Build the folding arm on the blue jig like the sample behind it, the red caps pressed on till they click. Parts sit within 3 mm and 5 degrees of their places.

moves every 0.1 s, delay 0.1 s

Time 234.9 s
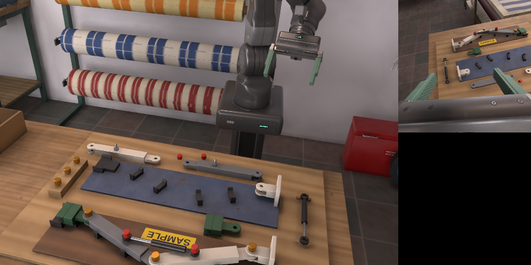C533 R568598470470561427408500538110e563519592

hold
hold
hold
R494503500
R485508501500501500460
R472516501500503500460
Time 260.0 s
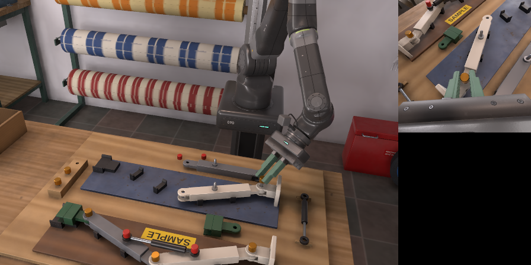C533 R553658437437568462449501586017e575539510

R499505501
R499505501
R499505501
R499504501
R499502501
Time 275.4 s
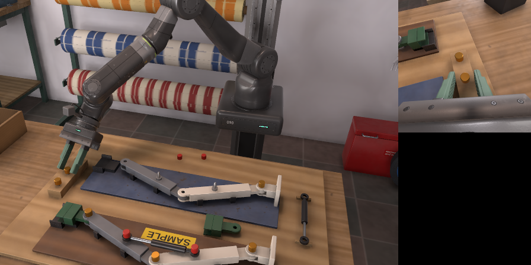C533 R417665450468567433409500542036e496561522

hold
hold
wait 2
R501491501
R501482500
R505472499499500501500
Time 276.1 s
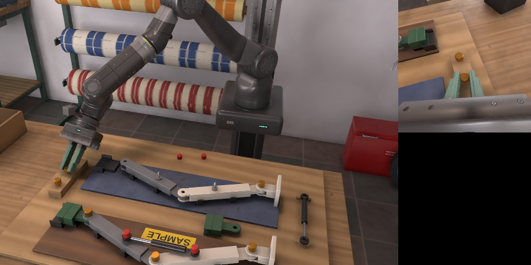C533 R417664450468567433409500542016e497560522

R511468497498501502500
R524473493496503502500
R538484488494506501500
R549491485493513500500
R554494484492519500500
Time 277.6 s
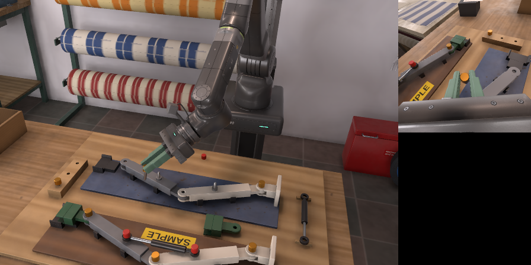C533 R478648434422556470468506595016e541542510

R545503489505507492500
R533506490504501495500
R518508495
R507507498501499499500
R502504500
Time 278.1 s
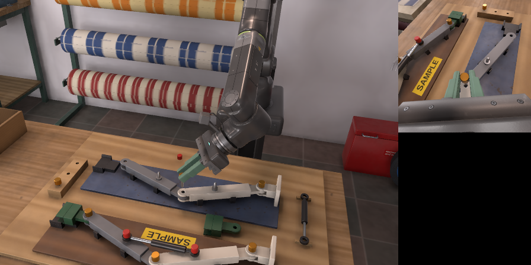C533 R499651429427566486481500598016e549545505

R500500501500500500500
hold
hold
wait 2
R499499500
hold
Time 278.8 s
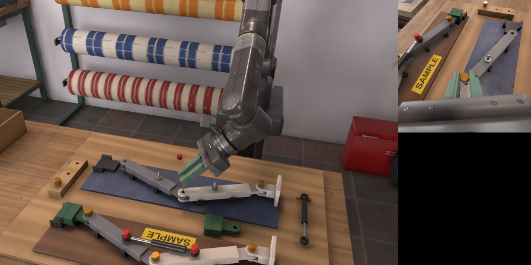C533 R500652429427567486481500598016e549545504

hold
hold
R500500502
R500503502
R501505501
R501505501
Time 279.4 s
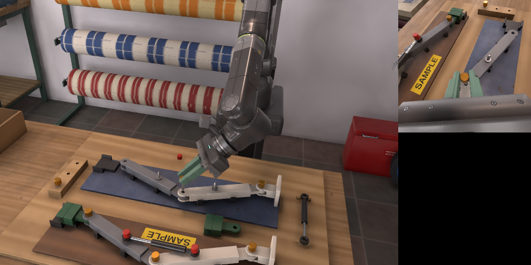C533 R499653429427567486481500598016e549546504

R501504501
R500505501
R500505501
R500505501
R500505501
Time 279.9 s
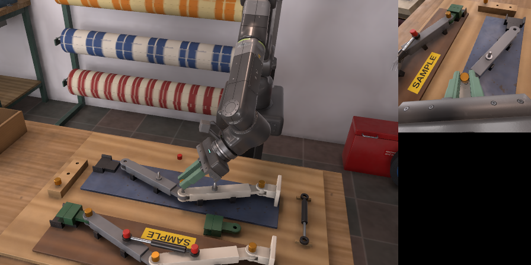C533 R499656429427567486481500598016e549547502

R500505501
R500505501
R501505501
R501505501
R500505501
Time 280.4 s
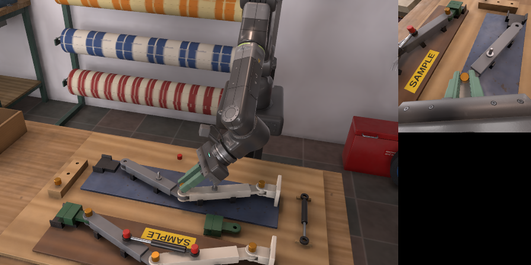C533 R499659429427567486481500598016e548549500

R500505501
R500503501
R500501501
hold
hold
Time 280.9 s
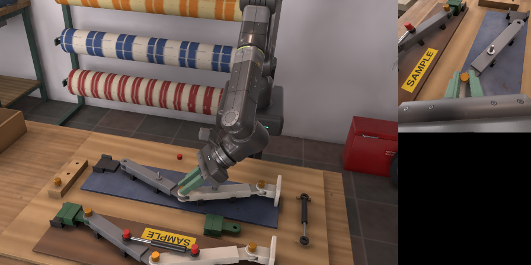C533 R499662429427567486481500598016e548550499

R501499501500500500514
hold
hold
R500499501
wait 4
R502493501
R504487501
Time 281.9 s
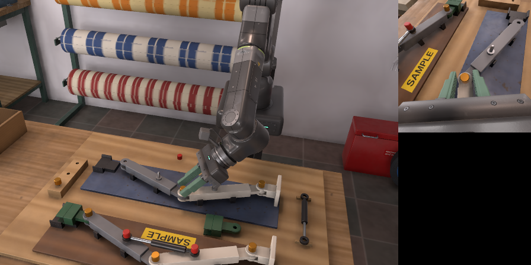C533 R499661429427567486481500598030e548550499

R508482500
R512482498500501500540
R518488491500504499540
R523497483500507497540
R531503475501512495540
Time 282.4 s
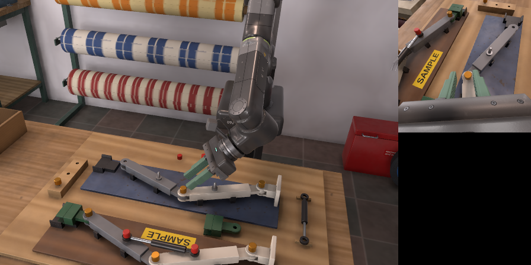C533 R505654428427567487483500599030e551547501

R537504471500516493538
R538505470500517493500
R535505473500515494500
R529504477499511496500
R524503481499507497500
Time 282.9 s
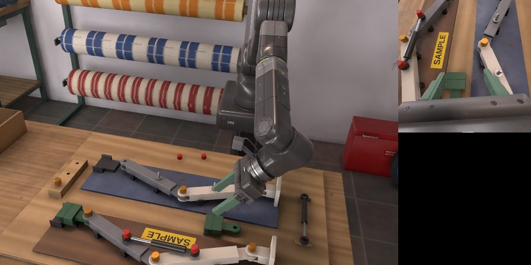C533 R523656413434575507510499600072e557561488

R516501487
R510501492
hold
R501500500
hold
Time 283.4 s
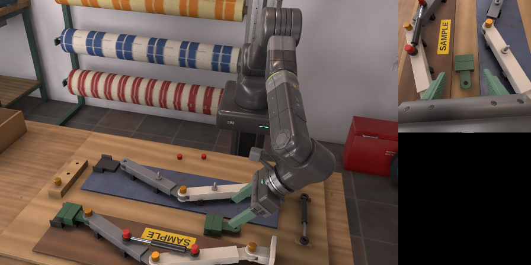C533 R532658406437577511516500599072e561568483

hold
R496503502
R492508502500501500500
R486515503
R482520504
R482520505
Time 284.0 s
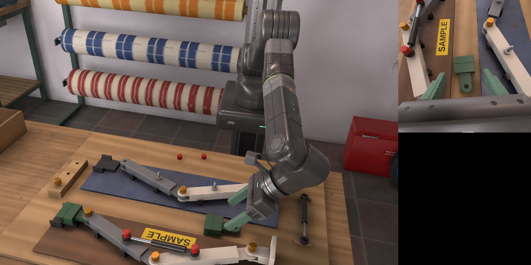C533 R528661407437577511517500599072e559570482

R485517504499500499500
R490512503
R494507502500500500500
R497503501
hold
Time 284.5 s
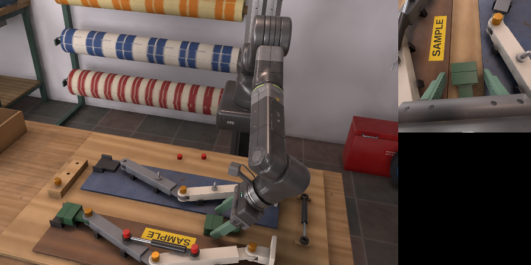C533 R522670408437577511517500599072e555573481

hold
R500499501500500500460
R500499501500500500460
R500499501500500500460
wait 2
R500499501500500500460
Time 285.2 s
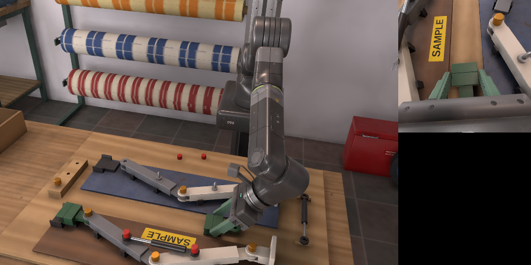C533 R521670408437577511517500599049e555573480

R500499501500500500490
R500499501499500500490
R500499501499500500490
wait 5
R500492501
R499483502
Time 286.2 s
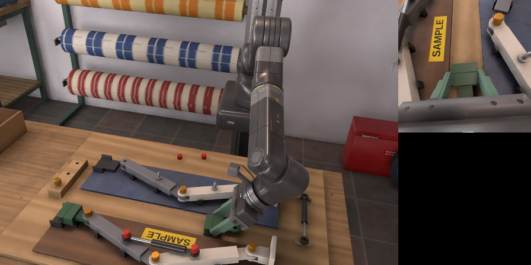C533 R521670408437577511517500599049e555573481

R496469505
R490460509500501500500
R479464516
R468475523
R458485530500501500500
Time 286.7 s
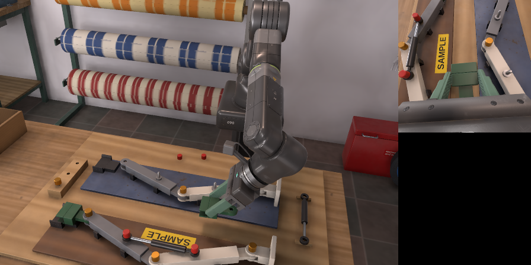C533 R516655411437577511518500598049e553563487

R452490535
R449494538500502500500
R448496538
R448497537501502500500
R448498537
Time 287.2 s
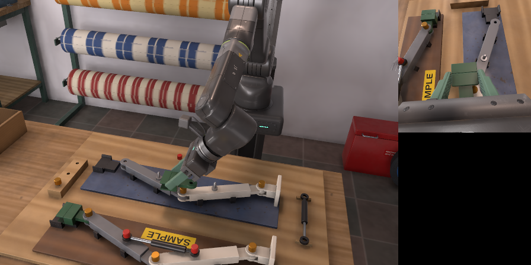C533 R490651429438577512520500598049e540552499

R449499538500501501500
R449501538500501501500
R450503537500502500500
R449506537
R450508537500501500500
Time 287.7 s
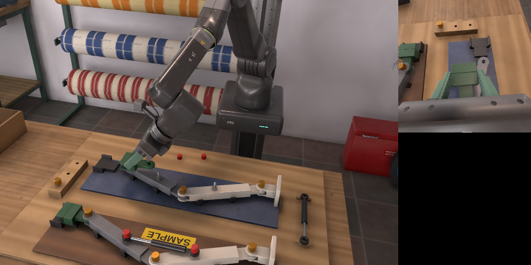C533 R462651448438577515523500597049e526549509

R453509535
R460509530500501501500
R468508524
R479505516
R488503510
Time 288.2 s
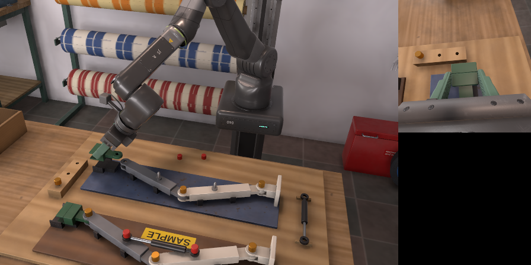C533 R438657464438577516524500597049e513551516

R495501505
hold
hold
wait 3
R503498501
hold
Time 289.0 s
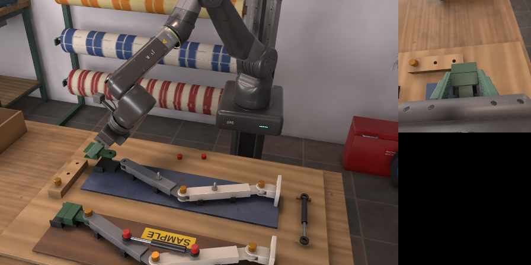C533 R434658467438577516524500597049e511552517

R502498500
hold
hold
R502505500
R503512500
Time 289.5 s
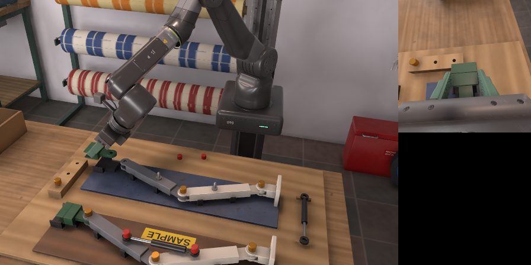C533 R434658467438577516524500597049e511551517

R504516500
R505515499
R510510498
R514503498
R517499497
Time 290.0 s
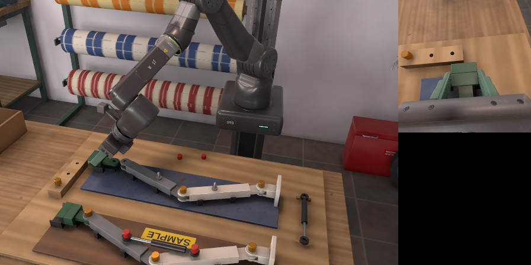C533 R436665466438577516524500597049e511555514

R517500497
R515499497
R512499498
R507499499
hold
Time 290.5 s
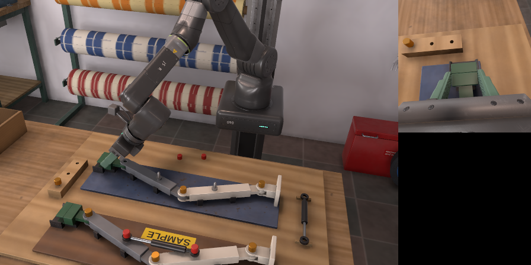C533 R444665464438577516524500597049e514553513

hold
R501500501499500500513
hold
hold
hold
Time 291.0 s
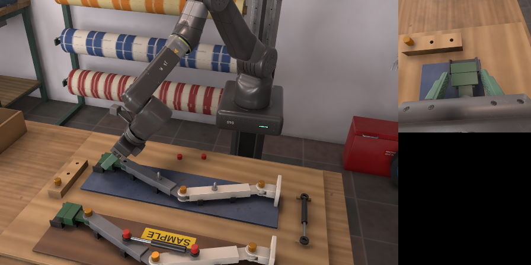C533 R445665464438577515524500597062e515553513

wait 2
R503491500
R504484499500500500473
R504478496
R500478492500500501500
R490483482501499503500
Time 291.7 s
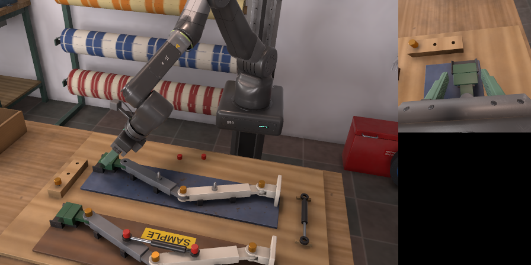C533 R445660463438577515524500597062e516550514

R478491472502499505500
R469496463502500507500
R466496459502500508500
R470496464501499507500
R476496472500499505500
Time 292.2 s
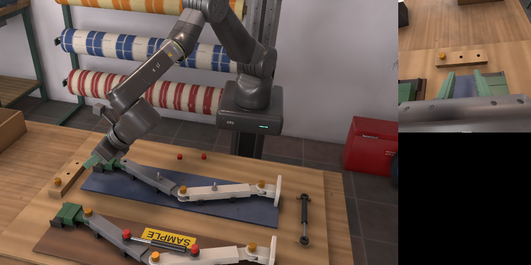C533 R433655447431570517524499597035e513561505

R484497481
R491498488
R496498495500500501500
hold
hold
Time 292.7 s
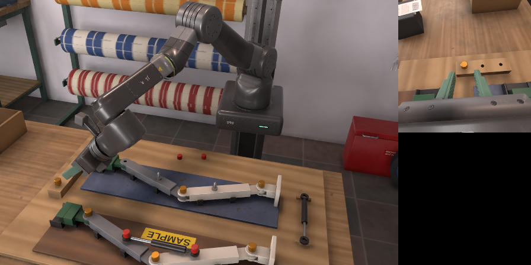C533 R425654437428567517523500597035e509571500

hold
R497503501
R493507502
R486513504
R481516506
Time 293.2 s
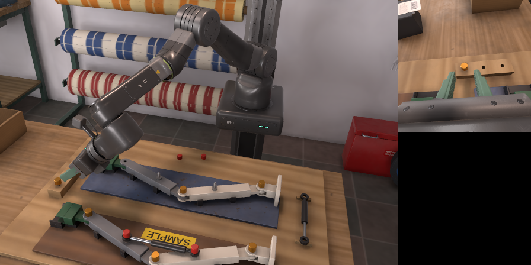C533 R423657437428567517523500597035e508573500

R481518506500499500500
R484514504
R490510504
R494506502
hold
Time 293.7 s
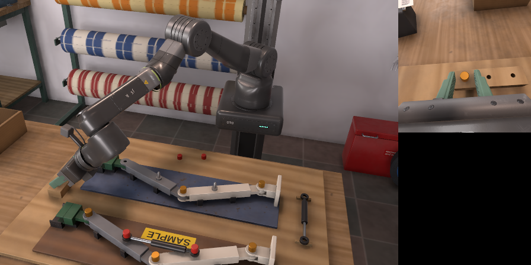C533 R414665439428567517522500597035e502580500

R500499501
R501498501500500500465
hold
hold
hold
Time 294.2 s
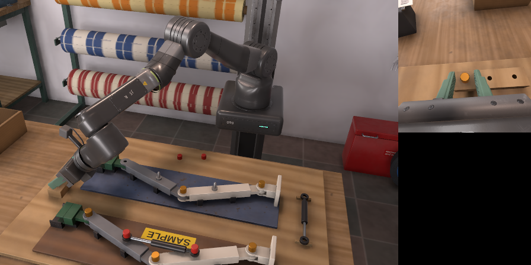C533 R413665439428567517522500597035e501581499

hold
hold
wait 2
R501491501
R502482502
R505471503
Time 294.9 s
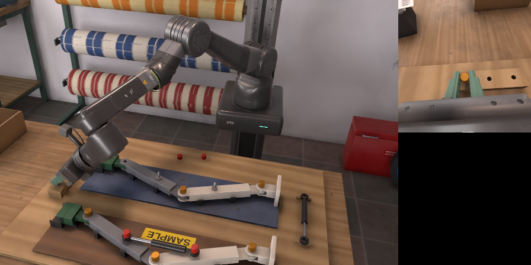C533 R413663439428567517522500597016e502580500

R511467506500498501500
R524473512500495500500
R537484517500492500500
R546491522500489500500
R552493525500487500500
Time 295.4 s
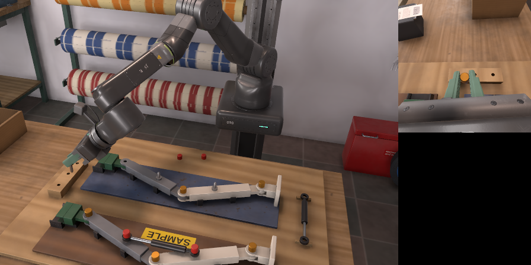C533 R425651445426567510513500599016e509563506

R555494527500486499500
R554496526500486499500
R547499523501490500500
R538502519501494500500
R524506512
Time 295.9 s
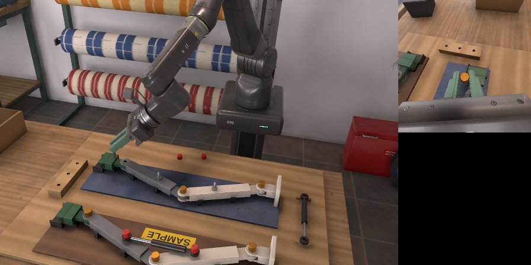C533 R451649459426567493490500600016e525542519

R512508506
R504506503
R502502501
R501499501
hold
hold
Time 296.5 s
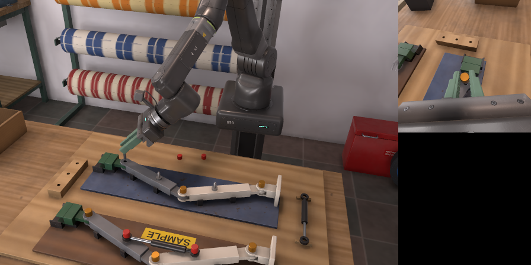C533 R456652461426567492489500599016e528540520

hold
R501500501
R501503501
R501505500500499500500
R501505500
R501504501
R501504501
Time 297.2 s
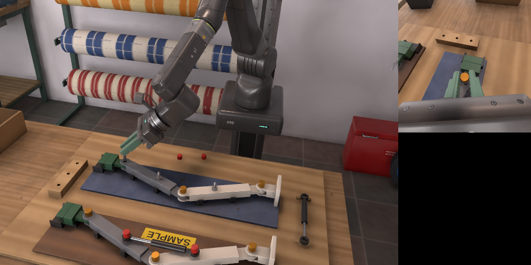C533 R456654461426567492488500599016e527541519

R501505501
R501505501
R501505501
R501505501
R501505501
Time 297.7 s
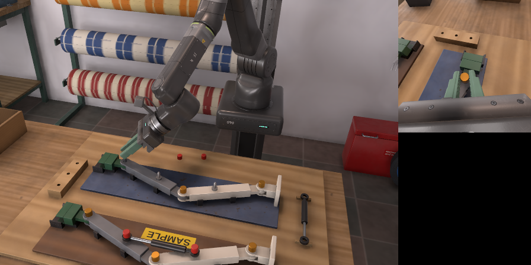C533 R456657461426567492488500599016e526543517

R501504500
R501504500
R501505501
R501505501
R501504501
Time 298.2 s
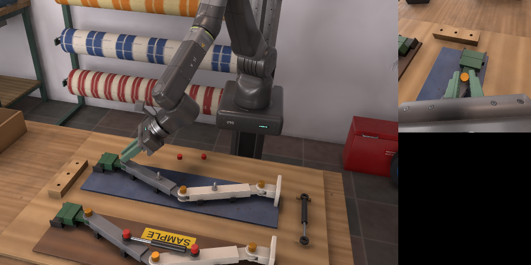C533 R456660461426567492488500599016e525544515

hold
hold
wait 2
R501500501499500500514
hold
R501500501500500500500
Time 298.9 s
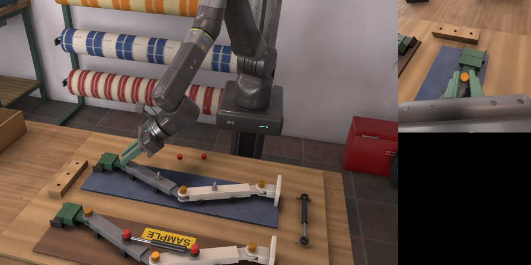C533 R456662461426567491488500599016e525545515

hold
hold
hold
R503492501
R506483501500500500504
R513468501
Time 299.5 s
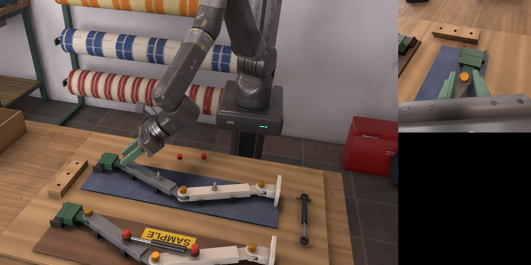C533 R456661461426567491488500599030e525544515

R520457500500498500500
R532454496500495500500
R542458491500492500500
R552467486500487500500
R558475484500484499500
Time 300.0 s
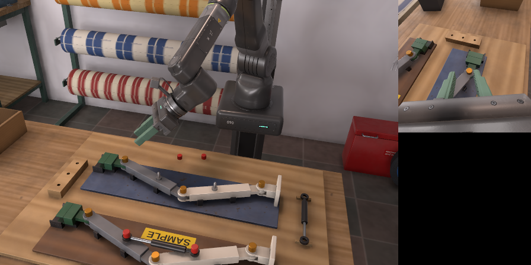C533 R469640459427567486482500598034e538532527

R561482484500482499500
R563486483500480499500
R564491483500479500500
R565494483500479500500
R565497484501479499500
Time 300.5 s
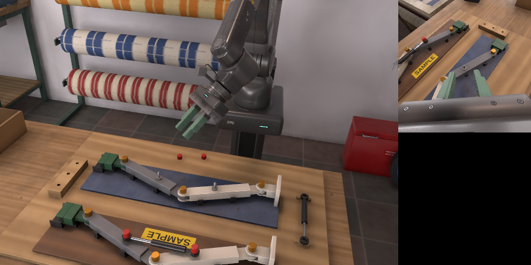C533 R502631451436568463450500586034e553525538

R565500484501479499500
R565506484500479499500
R565511484500479499500
R564517485500478499500
R562522485500479499500
